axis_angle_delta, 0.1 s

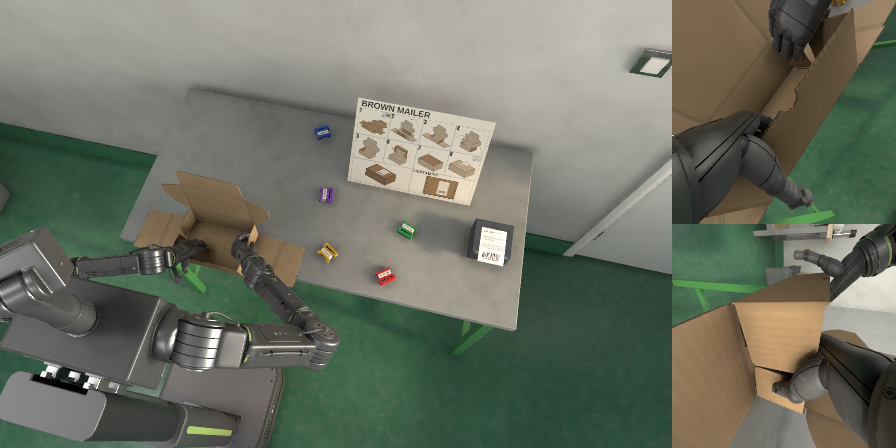R 447 -107 823, 77 -2 -64, 2 100 0, 0, tips 11 32 104, 17 43 104, 4 43 105, -11 43 101, -23 42 91. L 361 51 796, -3 1 -100, -93 37 3, 81, tips 14 6 103, 18 -89 104, 4 -90 105, -11 -90 102, -24 -88 86. Base. Camera -38 -548 2237, 39 12 -91, 24 -97 -3

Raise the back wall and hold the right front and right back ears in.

right position: 0.1 -0.2 -0.8; rotation: 0.01 -0.21 -0.98 0.3; thumb: 0.4 1.6 -0.6; index: -0.1 -0.6 -0.3; middle: 0.1 -0.4 -0.2; ring: 0.0 -0.2 -0.1; little: 0.1 -0.1 -0.1
left position: -0.1 0.1 -0.4; rotation: 0.42 0.90 0.11 1.1; gripper: 8.0; thumb: 0.0 0.0 0.0; index: 0.0 0.0 0.0; middle: 0.0 0.5 0.0
base: 0.0 0.0 0.0
